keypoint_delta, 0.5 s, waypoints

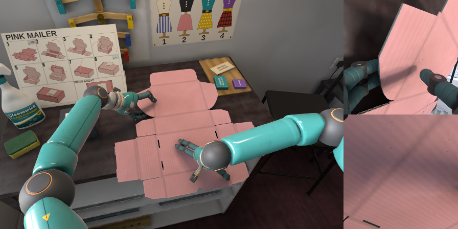R 117 664 366, 0 90 43, -82 -25 52, 126, tips 0 -100 127, 12 100 130, -12 100 130. L -82 594 558, 59 66 47, 58 -74 33, 50, tips 0 35 145, 12 -33 147, -12 -33 147. Base. Camera 662, 1 75 66, 100 -1 0

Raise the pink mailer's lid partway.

R488475508534480496520523486t500500499i500500500m500501499 L517501515504503490503496506t500500500i500500500m500500500
